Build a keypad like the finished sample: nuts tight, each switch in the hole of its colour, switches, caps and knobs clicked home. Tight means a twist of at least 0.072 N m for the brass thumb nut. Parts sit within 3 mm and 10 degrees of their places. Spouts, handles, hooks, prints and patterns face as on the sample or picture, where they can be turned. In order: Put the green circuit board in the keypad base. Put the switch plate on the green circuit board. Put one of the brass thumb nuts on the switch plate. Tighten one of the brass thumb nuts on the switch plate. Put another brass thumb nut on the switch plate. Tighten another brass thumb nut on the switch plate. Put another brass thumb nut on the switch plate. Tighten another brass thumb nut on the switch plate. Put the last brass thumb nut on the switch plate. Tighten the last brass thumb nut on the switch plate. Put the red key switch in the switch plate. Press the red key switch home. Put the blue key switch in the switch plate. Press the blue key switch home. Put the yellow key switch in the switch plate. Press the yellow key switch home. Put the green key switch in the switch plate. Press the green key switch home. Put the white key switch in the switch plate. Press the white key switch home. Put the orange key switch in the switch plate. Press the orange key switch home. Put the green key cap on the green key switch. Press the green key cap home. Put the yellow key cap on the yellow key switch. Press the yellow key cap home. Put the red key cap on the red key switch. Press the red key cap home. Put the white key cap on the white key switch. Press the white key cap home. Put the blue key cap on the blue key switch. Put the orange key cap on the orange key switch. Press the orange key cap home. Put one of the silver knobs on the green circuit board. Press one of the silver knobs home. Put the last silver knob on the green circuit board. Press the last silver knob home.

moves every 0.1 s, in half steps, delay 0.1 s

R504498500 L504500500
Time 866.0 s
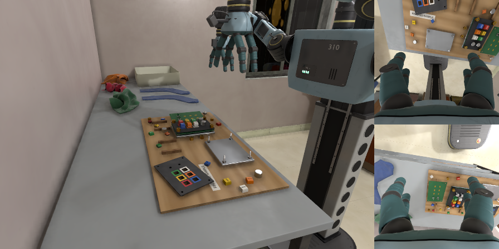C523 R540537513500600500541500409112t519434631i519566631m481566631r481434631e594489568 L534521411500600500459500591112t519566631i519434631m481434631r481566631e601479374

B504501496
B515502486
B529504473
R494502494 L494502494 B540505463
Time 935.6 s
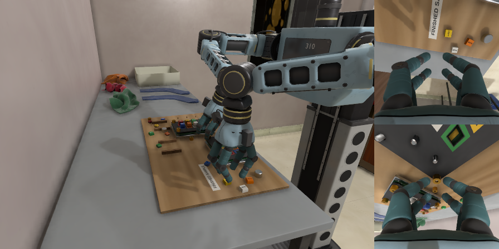C523 R517584432467593518452500412022t518481631i519520631m481519631r481481631e524510494 L527577360500600500591500542021t519519631i519481631m481481631r481519631e594506325

hold
Rt500505500i500495500m500496500r500504500
hold
Rt500505500i500495500m500496500
Rt500505500i500495500m500496500r500504500
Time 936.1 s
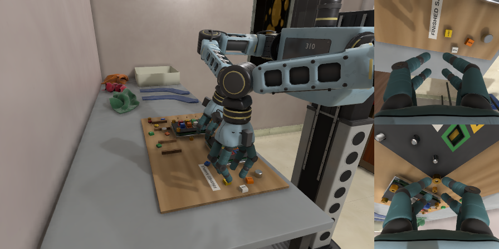C523 R517584432468593518452500412014t518485631i519516631m481515631r481485631e524510494 L527577360500600500591500542021t519519631i519481631m481481631r481519631e594506325

Rt500499500i500499500m500496501r500504501
Rt500499500m500496501
Rm500496500r500504500
Rm500494500r500506500
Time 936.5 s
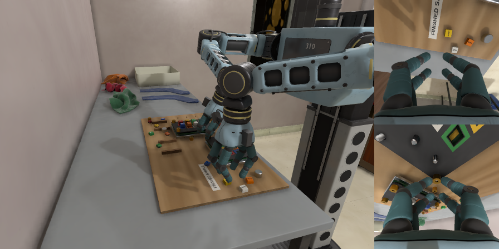C523 R517584432468593518452500412014t518485631i519515632m481511631r481489631e524510494 L527577360500600500591500542021t519519631i519481631m481481631r481519631e594506325

Rm500494500
Rm500495500r500505500
Rt500506498i500491497m500493497r500507497
Rt500516494i500476489m500480488r500521488
Rt500523488i500465479m500469477r500532477
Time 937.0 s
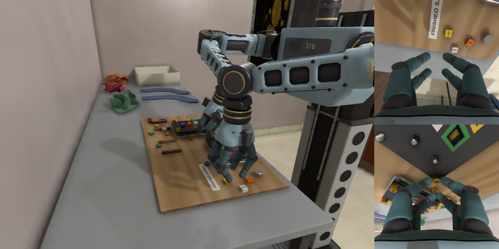C523 R517584432468593518452500412012t518486631i519514631m481506631r481493631e524510494 L527577360500600500591500542021t519519631i519481631m481481631r481519631e594506325

Rt500524486i500463475m500467474r500533474
R502498502500502500500t500524486i500463475m500467474r500534474
hold
R502498504500524500500
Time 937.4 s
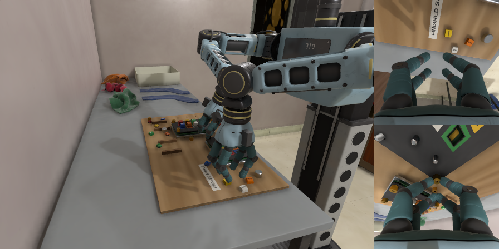C523 R517585432468593518451500413008t518488630i519513631m481504630r481495630e524510494 L527577360500600500591500542021t519519631i519481631m481481631r481519631e594506325

R505498508500560500500t500523487
R509498509500598500500
R511498511500626500500
R515498509500640500500
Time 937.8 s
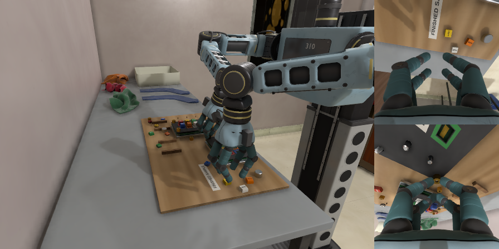C523 R518585433476593528424500436008t518488630i519513631m481504630r481495630e524513490 L527577359500600500591500542021t519519631i519481631m481481631r481519631e594506325

R517498507500648502500
R518498503500650502500
R518498501500652502500
R516498497500650500500
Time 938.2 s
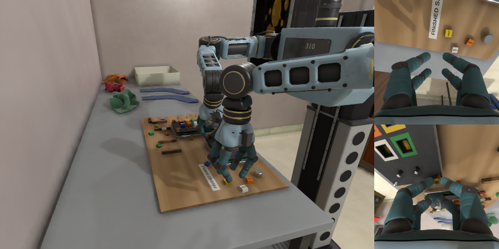C523 R521585434505593537401500514008t518488630i519513631m481504630r481495630e524518489 L527577359500600500591500542021t519519631i519481631m481481631r481519631e594506325

R516498495500650500500
R513498491500650500500
R511498489500652500500
R507498487500652500500e499510572
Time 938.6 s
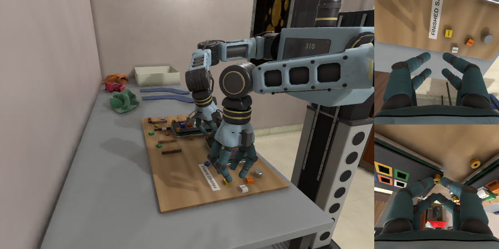C523 R524585432531593520447500585008t518488630i519513631m481504630r481495630e524521497 L527577360500600500591500542021t519519631i519481631m481481631r481519631e594506325

R503498486500652500500e502502578
R501498486500650500500
R497498488500646500500
R495498490500628498500
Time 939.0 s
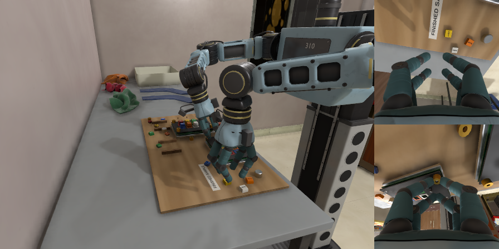C523 R524585429534593489530500595008t518488630i519513631m481504630r481495630e525522510 L527577360500600500591500542021t519519631i519481631m481481631r481519631e594506325

R495498492500602498500
R496498496500576498500
R498498496500562500500
R498498498500546500500
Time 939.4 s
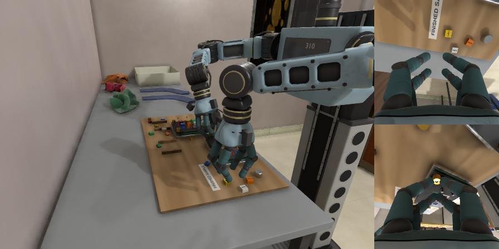C523 R523585427524593472577500564008t518488630i519513631m481504630r481495630e526521517 L527577360500600500591500542021t519519631i519481631m481481631r481519631e594506325

R500498500500528500500
hold
hold
hold
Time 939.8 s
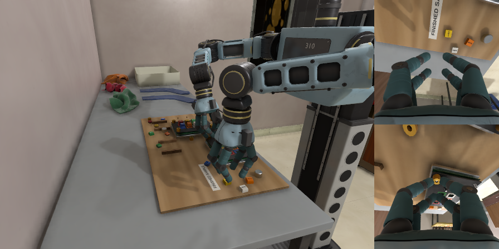C523 R522585427519593468586500550008t518488630i519512631m481504630r481495630e526521518 L527577360500600500591500542021t519519631i519481631m481481631r481519631e594506325

hold
R502496500500502502500t501512495i500479490m500482490r500519490
R502496500500506502500t500501500i500501500m500499500r500499500
R500496498506518504500t500498500i500502500m500502500r500498500
R500498498513530507500t500496500i500504500m500504500r500496500
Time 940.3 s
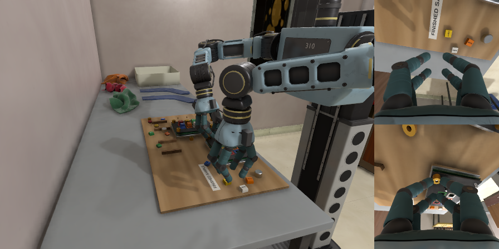C523 R522584427517593468588500547012t518486631i519515631m481506631r481492631e526520518 L527577360500600500591500542021t519519631i519481631m481481631r481519631e594506325

R500500496519540509500t500493500i500506500m500512500r500490500
R500504496525542510500t501493500i500506499r500490500
R500502494527532510500t501498500i500502500m500509500
R500504496529518510500r500496500
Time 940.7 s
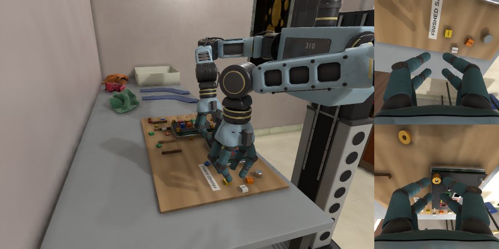C523 R522585426507597478596500527024t518480631i519520631m481517631r481483631e525517513 L527577360500600500591500542021t519519631i519481631m481481631r481519631e594506325

R502504496529508508500r500498500e490478441
R504504496527502508500
R502502498519500507500m500501500
R502500500
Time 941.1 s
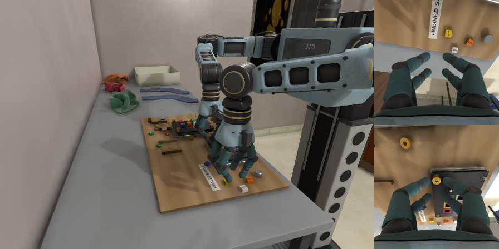C523 R522586425502600492597500524022t519481630i519519631m481519631r481481631e524514504 L527577360500600500591500542021t519519631i519481631m481481631r481519631e594506325

hold
hold
hold
hold
R502500504
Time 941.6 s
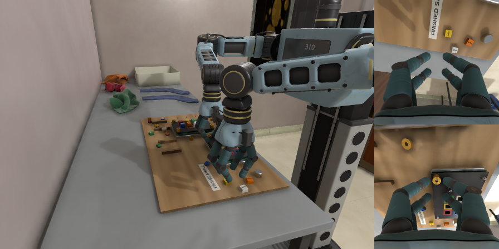C523 R522586425501600494597501524022t519481630i519519631m481519631r481481631e524514503 L527577360500600500591500542021t519519631i519481631m481481631r481519631e594506325

hold
hold
R500500504
hold
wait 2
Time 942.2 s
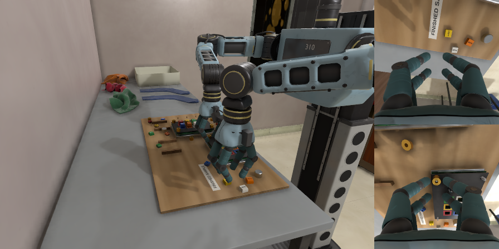C523 R522586426501600494597501524022t519481630i519519631m481519631r481481631e524514504 L527577360500600500591500542021t519519631i519481631m481481631r481519631e594506325

Rt500504501i500495500m500495500r500505500
hold
Rt500504500i500495500
Rt500506500i500495500m500495500r500505500
Ri500499500m500495500r500505500
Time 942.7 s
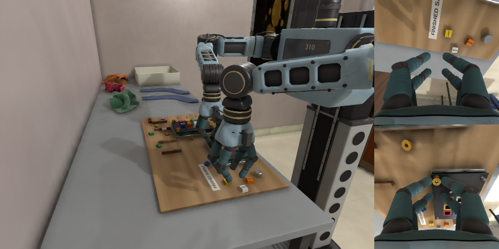C523 R522586426501600494597501524014t519485631i519515631m481515631r481486631e524514504 L527577360500600500591500542021t519519631i519481631m481481631r481519631e594506325

Rt500500499m500495500r500505500
Rt500499499m500495500r500505500
Rm500495500r500505500
Rm500495500r500505500
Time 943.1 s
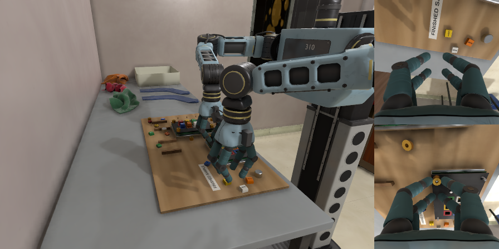C523 R522586426501600494597501524014t519485631i519515632m481509631r481492631e524514504 L527577360500600500591500542021t519519631i519481631m481481631r481519631e594506325

Rt500505498i500492497m500494497r500506497
Rt500514494i500478490m500482489r500518489
Rt500515494i500477489m500480488r500520488
Rt500514494
Rt500514494i500477489m500480489r500520489
Rt500515494i500477488m500480488r500520488
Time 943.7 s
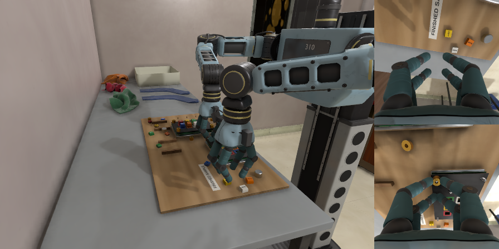C523 R522586426501600494597501524009t519487630i519513631m481505630r481495630e524514504 L527577360500600500591500542021t519519631i519481631m481481631r481519631e594506325

Rt500515493i500476487m500479487r500521487
Ri500475487
Rt500516492m500478486r500522486
Ri500474486m500477486r500523486
R500498500500516500500t500517492i500473485m500476485r500524485
R496498498500542500500
R492498499500566500500t500519491i500469482m500473482r500527482
R490498499500580500500t500521488i500466478m500470478r500530478
R492498501500572500500t500523487i500465476m500468475r500532475
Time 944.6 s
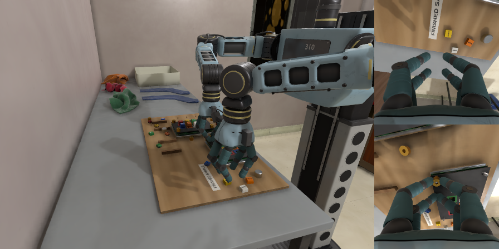C523 R520586426500600494600500501007t519488630i519511631m481505630r481495630e524514504 L527577360500600500591500542021t519519631i519481631m481481631r481519631e594506325

R496498500500546500500m500468476
R500498500500522500500t500522488r500532476
hold
hold
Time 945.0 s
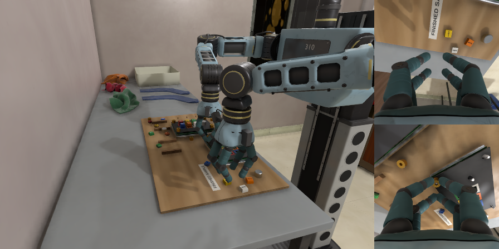C523 R519586426498600494597500475006t519488629i519511630m481505630r481495630e524514504 L527577360500600500591500542021t519519631i519481631m481481631r481519631e594506325

hold
R500496500500516500500
R498496500500528500500
R498496500500526500500
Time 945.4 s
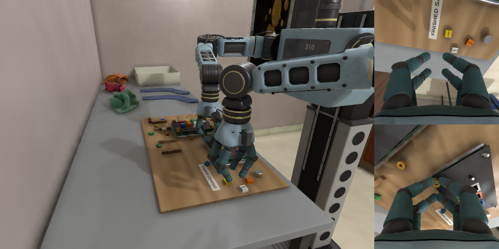C523 R519586426498600494595500469005t519489629i519510630m481505630r481495630e524514504 L527577360500600500591500542021t519519631i519481631m481481631r481519631e594506325

R500498500500516500500
Ri500475482
hold
Rt500497503i500503504m500499501r500500501
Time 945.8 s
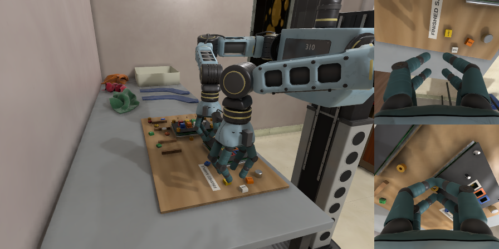C523 R519586426498600495593500462000t519494627i519503627m481505630r481495630e524514504 L527577360500600500591500542021t519519631i519481631m481481631r481519631e594506325

Rt500497504
Rt500498503i500502503r500501501
Rt500490501i500513501m500512500r500488500
hold
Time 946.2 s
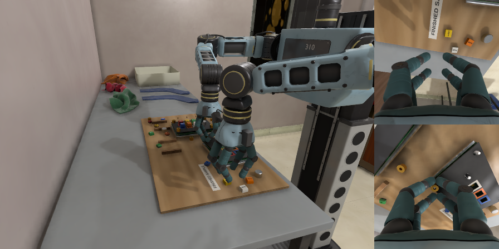C523 R519586426498600495593500462003t519489631i519508631m481508631r481492632e524514504 L527577360500600500591500542021t519519631i519481631m481481631r481519631e594506325

Ri500511500r500489500
hold
hold
Rm500501500
hold
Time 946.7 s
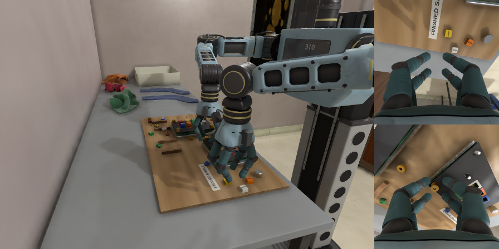C523 R519586426498600495593500462022t519481631i519519631m481519631r481481632e524514504 L527577360500600500591500542021t519519631i519481631m481481631r481519631e594506325

hold
R502490502
R502482502
R502478502
R500480500
R491484489
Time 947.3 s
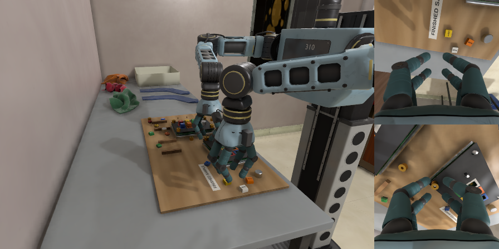C523 R519584426498600495593500462022t519481631i519519631m481519631r481481632e524513504 L527577360500600500591500542021t519519631i519481631m481481631r481519631e594506325

R484490477
R486500477
R491508487
R498514496
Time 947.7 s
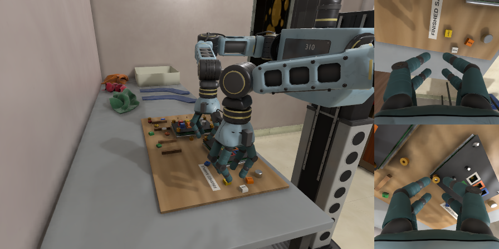C523 R517583423498600495593500463022t519481631i519519631m481519631r481481632e523513501 L527577360500600500591500542021t519519631i519481631m481481631r481519631e594506325

R500516502
R502514502
R502510502
R502506502
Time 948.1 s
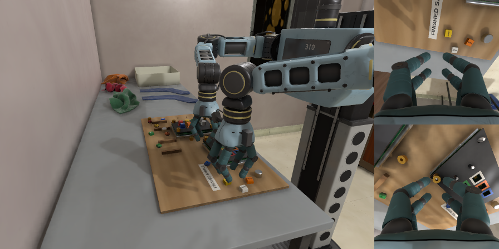C523 R516585422498600495593500462022t519481631i519519631m481519631r481481632e523515500 L527577360500600500591500542021t519519631i519481631m481481631r481519631e594506325

hold
hold
hold
hold
R502498502500494500500
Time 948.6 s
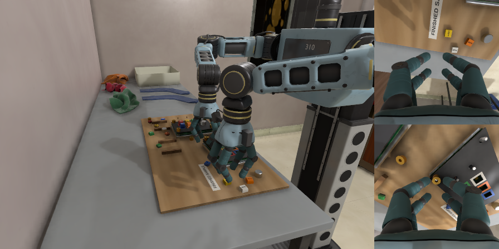C523 R516586422498600495593500462022t519481631i519519631m481519631r481481632e523515500 L527577360500600500591500542021t519519631i519481631m481481631r481519631e594506325

R504498500500474500500
R508498499500452500500
R512500499500428500500
R516500501500412500500
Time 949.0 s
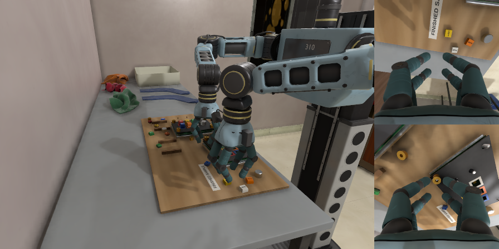C523 R517586422499600495599500484022t519481631i519519631m481519631r481481632e523515500 L527577360500600500591500542021t519519631i519481631m481481631r481519631e594506325

R516502503500410500500
R514500505500420500500
R510500505500446500500
hold
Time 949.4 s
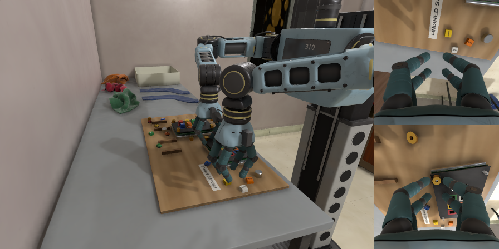C523 R519586422502600495596500530022t519481631i519519631m481519631r481481632e523516500 L527577360500600500591500542021t519519631i519481631m481481631r481519631e594506325

R502500502
hold
hold
hold
Rt500505500i500495500m500495500r500506500
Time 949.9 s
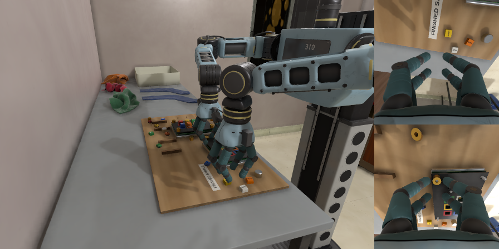C523 R520586422502600495594500534022t519481631i519519631m481519631r481481632e523516500 L527577360500600500591500542021t519519631i519481631m481481631r481519631e594506325

hold
Rt500505500m500495500r500506499
Rt500505500i500495500m500495500r500506499
Rt500505500i500499500m500495500r500506500
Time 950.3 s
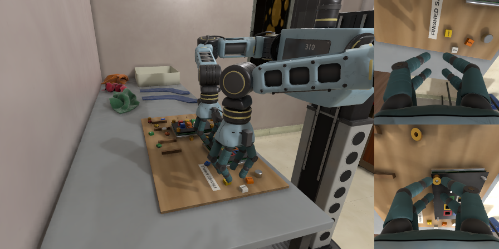C523 R520586422502600495594500533012t519486631i519515631m481513631r481487631e523516500 L527577360500600500591500542021t519519631i519481631m481481631r481519631e594506325

Rt499500500m500495500
Ri500500499m500495500r500505500
Rm500495500r500505500
Rt500502499i500498499m500499499r500502499
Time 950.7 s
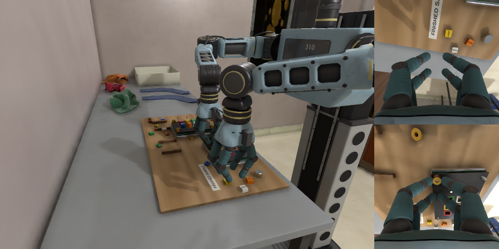C523 R520586422502600495594500533013t518486631i519516631m481508631r481493631e523516500 L527577360500600500591500542021t519519631i519481631m481481631r481519631e594506325

Rt500512495i500483493m500486492r500514492
Rt500521490i500470485m500473483r500527482
Rt500526485i500463476m500466474r500533474
Rt500525486m500467476
Rm500468476r500532476
hold
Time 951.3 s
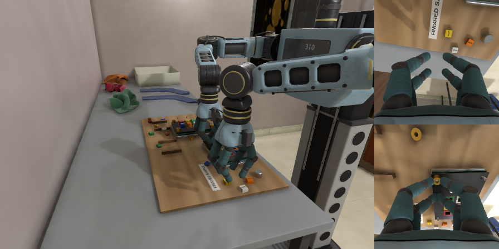C523 R520586422502600495594500533008t518489630i519513630m481505630r481496630e523516500 L527577360500600500591500542021t519519631i519481631m481481631r481519631e594506325

hold
R500498502500518500500
R496498500500536500500
R494498500500550500500
R494498500500552500500
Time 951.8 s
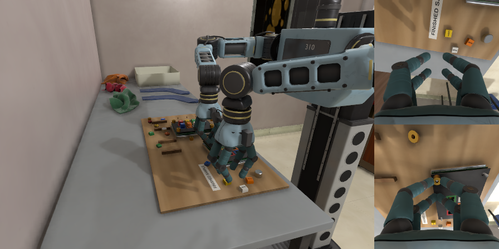C523 R519586422501600495598500519008t518489630i519513630m481505630r481496630e523516500 L527577360500600500591500542021t519519631i519481631m481481631r481519631e594506325

R496498500498540500500
hold
hold
hold
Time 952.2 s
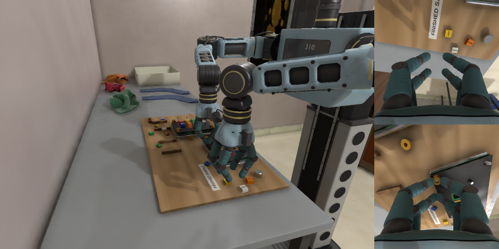C523 R518586422501600494600500502008t517489630i519513630m481505630r481496630e523516501 L527577360500600500591500542021t519519631i519481631m481481631r481519631e594506325

hold
Rt501518491i500472484m500475483r500525483
Rt500506498i500490496m500491496r500509496
Rt500499500i500501500m500501500r500499500
Rt500497500i500503500m500503500r500497500
Rt500496500i500505500m500505500r500495500
Rt501493500i500507500m500510500r500489500
Rt501495500i500505500r500490501
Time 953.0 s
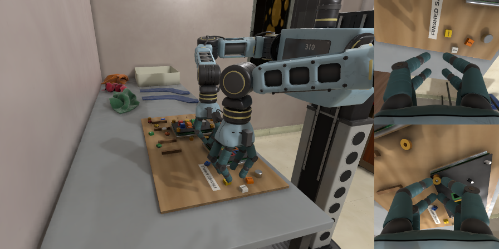C523 R518586422501600494600500502017t517484631i519517631m481510630r481491630e523516500 L527577360500600500591500542021t519519631i519481631m481481631r481519631e594506325

Rt501498500i500501500m500507501r500492501
hold
Ri500498500
Rm500502500
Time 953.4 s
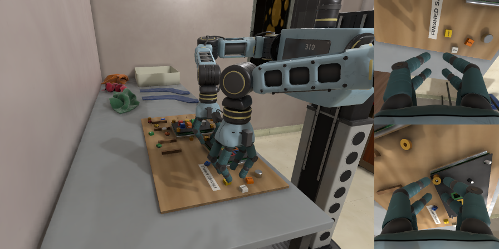C523 R518586422501600494600500501022t518481631i519519631m481518631r481482631e523516500 L527577360500600500591500542021t519519631i519481631m481481631r481519631e594506325

Rr500499500
Rm500501500
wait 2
R500482506500492500500 L507494483
R495468512500480500500 L513490461
R480460530500460500500 L525488426
R466462551500440500500e503478542 L533490401
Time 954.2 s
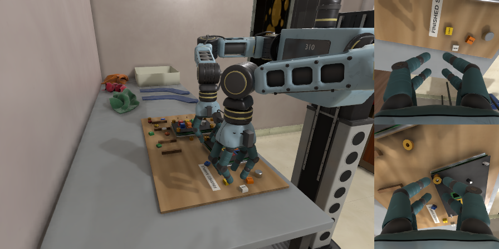C523 R517583423501600494600500508022t518481631i519519631m481519631r481481631e523514502 L528576356500600500591500542021t519519631i519481631m481481631r481519631e598507323

R447474572500424500500 L536494387e565510477
R436486589500412500500 L534498387e559510482
R427494598500406500500 L529502406e541502489
R425498602500404500500 L523506430e531508492
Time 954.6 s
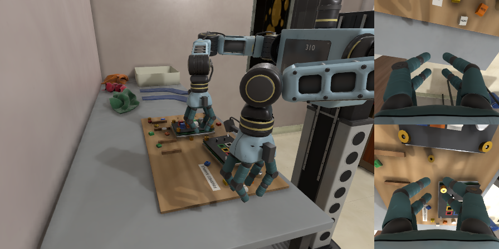C523 R509579435503600495587500549021t518481631i519519631m481519631r481481631e525512513 L533575337499600501591500542021t519519631i519481631m481481631r481519631e608508319

R423500604500404500500 L515506459e514504497
R422498606500404502500 L507506481
R420500606500404502500
R418498608500402502500
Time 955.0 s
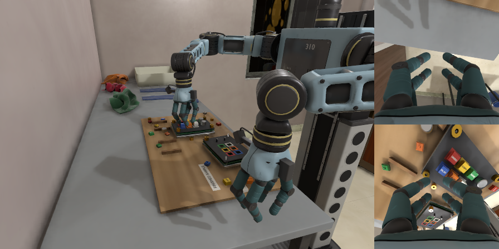C523 R496579452505600497549500587021t518481631i519519631m481519631r481481631e527513522 L535576330500600500591500542021t519519631i519481631m481481631r481519631e611509319

R418500608500402500500
R416500608500402500500
R414504607500402500500
R410506607500404502500
